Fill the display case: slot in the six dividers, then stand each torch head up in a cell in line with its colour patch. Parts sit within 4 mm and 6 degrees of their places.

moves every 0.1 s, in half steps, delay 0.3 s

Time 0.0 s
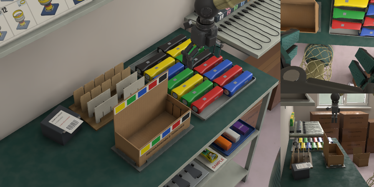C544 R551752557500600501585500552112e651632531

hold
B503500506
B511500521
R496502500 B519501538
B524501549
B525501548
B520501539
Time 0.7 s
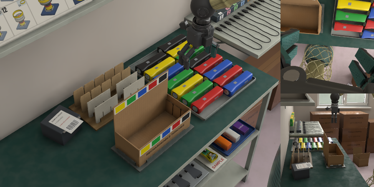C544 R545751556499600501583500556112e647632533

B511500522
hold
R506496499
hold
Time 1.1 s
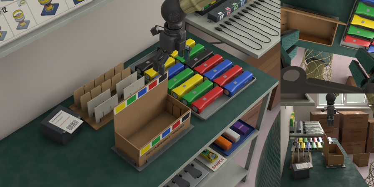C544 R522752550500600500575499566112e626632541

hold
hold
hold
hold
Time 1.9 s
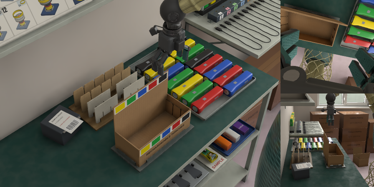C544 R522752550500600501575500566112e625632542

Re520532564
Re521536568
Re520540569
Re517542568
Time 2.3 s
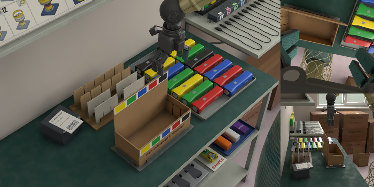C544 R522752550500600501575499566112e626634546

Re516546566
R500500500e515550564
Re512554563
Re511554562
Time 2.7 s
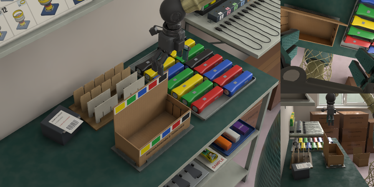C544 R522752550500600501575500566112e630643561

Re508558559
Re507560557
Re506562555
Re502564553
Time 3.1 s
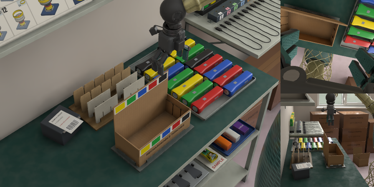C544 R522752550500600501575500566112e633654574

R499500498e501568551
Re499568546
Re495570543
Re496570540
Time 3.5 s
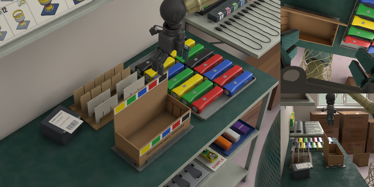C544 R522752550500600501575500566112e633667586

Re492572538
Re491572534
R500500500e490574532
Re488576529
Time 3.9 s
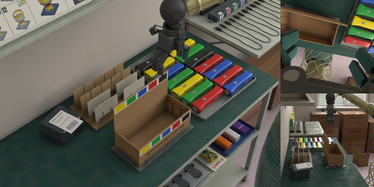C544 R522752550500600501575500566112e633682596

Re486576525
Re484576522
Re486564516
hold
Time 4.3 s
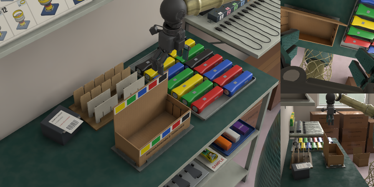C544 R522751550500600500575500566112e630698602

hold
hold
R488506506500492500460
R472514516500480500460e482518500
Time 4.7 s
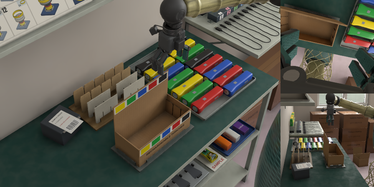C544 R522752550500600500575500566112e628710606

R454524528500466500460e468530499
R437532539500454500460e460532496
R428536544500448500460e453532492
R426536545501446502464e452528489
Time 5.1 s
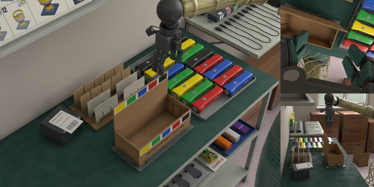C544 R518754552500600500568500573074e626712606

R426536545501446502500e453530488
R428536544501446502500e452528486
R426538545501446502500e449528484
R426536545504446503500e448528482
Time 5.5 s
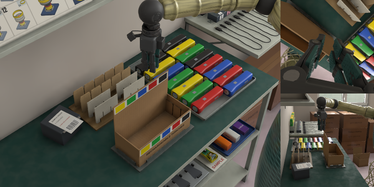C544 R503761562500600500535500594022e616718604

R426536545502446504500e446524478
R426536545501446502500e447524476
R427536546501446502500e441524472
R426536545502446504500e441518469
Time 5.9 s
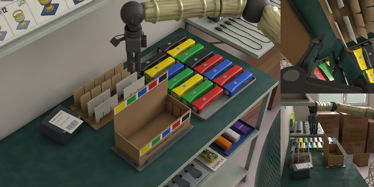C544 R487769571500600500495500600022e605725600

R426536545502446504500e437522465
R428540544503446501500e436522459
R437558539503452501500e440530461
R448574531502462504500e453540470
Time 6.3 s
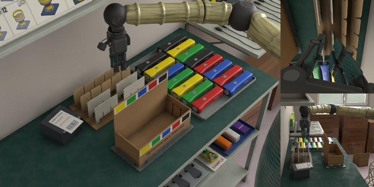C544 R471777581500600499457501590022e592730594

R469568518502478504500
R490548507
R498522501
hold
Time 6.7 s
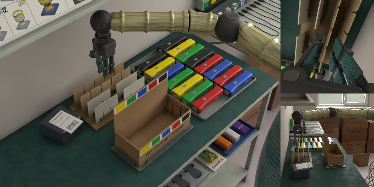C544 R459790588501600499431501572022e580737585

hold
hold
R502510499
R503524496
R503540496502500499500e501524502
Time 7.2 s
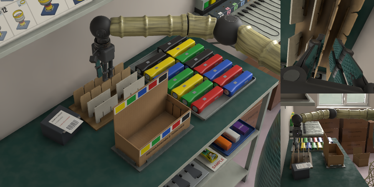C544 R458795589500600500430500571022e579739585

R503546496e498528501
R501542497
R502532499
R500516500
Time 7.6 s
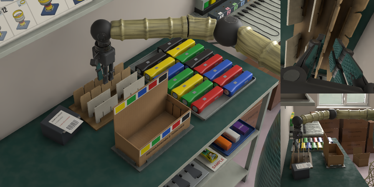C544 R459800588500600501430500571022e579742585

hold
hold
R502498499500500500478
hold
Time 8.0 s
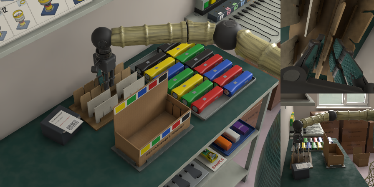C544 R459807588500600501430500571022e579745585

hold
hold
R499500498
hold
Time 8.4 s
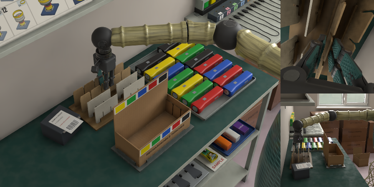C544 R459807588500600501430500571008e579745585

hold
R500484500
R500464500
R500442500e500474500
R501426497e497470499
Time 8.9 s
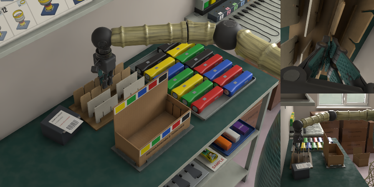C544 R459807588500600501430500571002e579745585

R507404492501500502500e510456506
R515386481505500504500e523440513
R537394458509500509500e547440530
R555408436514500513500e568444541
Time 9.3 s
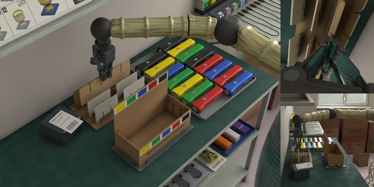C544 R459796588500600501430500571002e579740585

R566420428517500516500e576450542
R568424422517500516500e568448532
R567426420515500517500e560452525
R567426420515500517500e555452519
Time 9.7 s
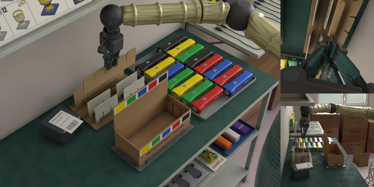C544 R468771578491599510430487570002e589727591

R567426420514500515500e546448510
R569428420513500511500e538444503
R571438414503500501500e524456499
R571454412489500488500e509470495
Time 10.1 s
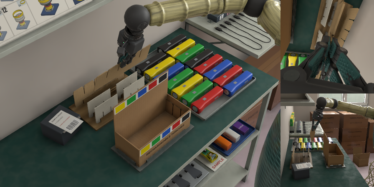C544 R483755561478595523433468568002e603716598

R564484420476500476500e495492496
R553514432469500471500e487520500
R533552454473498473500e482542505
R516580474481498481500e487554509
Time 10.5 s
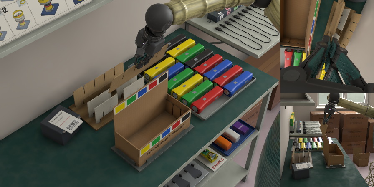C544 R498743543479595522433470568002e609707598

R505590488487500489500e488556508
R502590495492500493500e493552508
R501586497495500494500e496552509
R499584498495500496500e495554507
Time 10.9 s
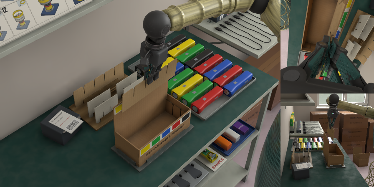C544 R505755535495600505429492570002e606714599

R499568498495500496500
R499546498
R499522498
hold
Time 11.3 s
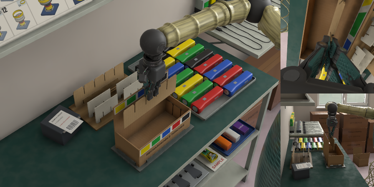C544 R505774534499600501429499571002e605725600

hold
hold
hold
R496508497
R492518497e496516500
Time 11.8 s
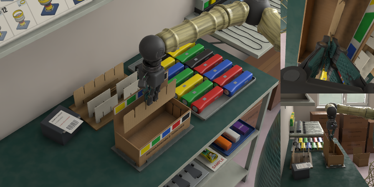C544 R505778534500600501429499571002e605728601

R494532496e493522499
R497540499e499526503
R500544500
R503552501
R502558499e492522497
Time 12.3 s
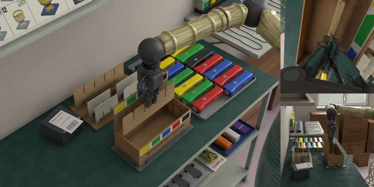C544 R504782534500600501429500571002e604730600

R500564496504500498500e492528497
R499566494e489534497
R499562498e487532497
R497570495
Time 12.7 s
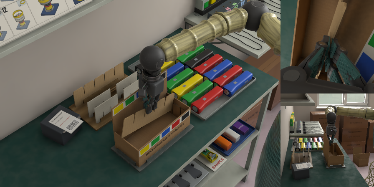C544 R504791534498600499429499571003e605736601

R496578497
R495504503500500500500
hold
hold
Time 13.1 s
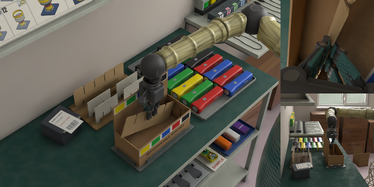C544 R504798534498600501430498571003e604740601

hold
hold
hold
R500502500
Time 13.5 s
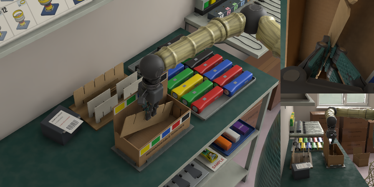C544 R504798534498600501430497571002e604739601

R500500500
R500496500
R502488499503500496500e497496499
R502478499505500493500e485488492
R500472496508500489500
R500472496512500485500
R501472497514500484500
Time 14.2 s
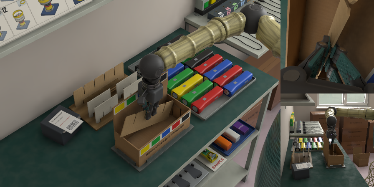C544 R504797534499600502430498571002e604738601

R502472499515500486500
R502472499515500486500e467436472
R500474500515500486500e471426470
R502476499511500487500e476434472
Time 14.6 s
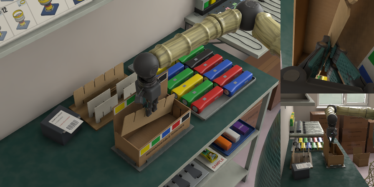C544 R504792534508599510430499571002e598731597

R503484501509500491500e485454480
R501492502e493478490
hold
hold
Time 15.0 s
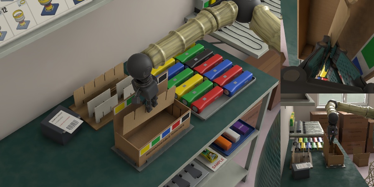C544 R504786534518596520430499571002e592717591

R499504498501500497500e494488492
R498508496504500495500e488476486
R498510496506500495500e484472481
R497510495504500495500e484476481
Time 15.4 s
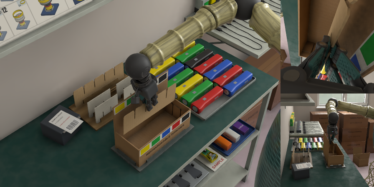C544 R504785534520596522430498571002e591715590

R496512497503500496500
R497510499
R499508498502500499500
hold
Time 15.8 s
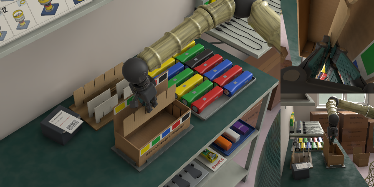C544 R504787533523594525430499571002e588710586

hold
hold
R500508500
R500516500
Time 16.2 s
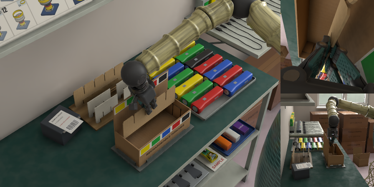C544 R504789533524593526430499571002e586709585

R500526500
R500532500e497520504
R500542500e496526505
R500548500e493530504
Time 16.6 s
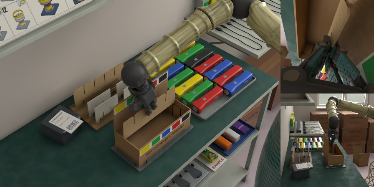C544 R504790533524594526430499571002e586710585

R500554500e492528502
R499554498e491528500
R499546498e495528503
R500536500
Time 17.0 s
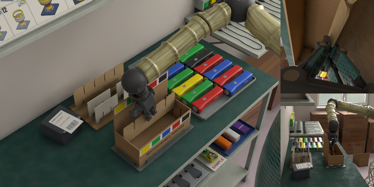C544 R504799533524593526430499571002e585715586

R502520499
R501506497500500500510
R499500498500500500508
R500500500
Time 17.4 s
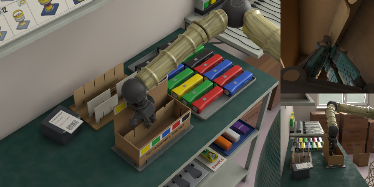C544 R503809534524593526430499571002e583721586

hold
hold
hold
hold
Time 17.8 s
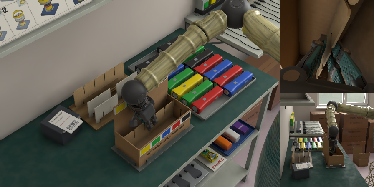C544 R503810533524593526430499571014e583721586

hold
hold
hold
hold
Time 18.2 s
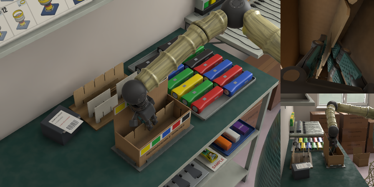C544 R504810533524593526430499571014e583721586

hold
R500484500
R499464498499500503508
R501450497493500508500e525480514
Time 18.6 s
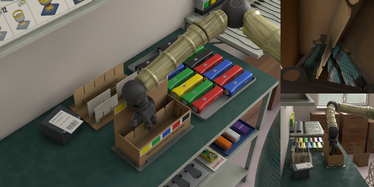C544 R504810533524593526430499571014e583721586

R504444498485500514500e547488530
R507438501473500523500e574496547
R508426498468498530500e589502555
R506406499476500528500e584488545
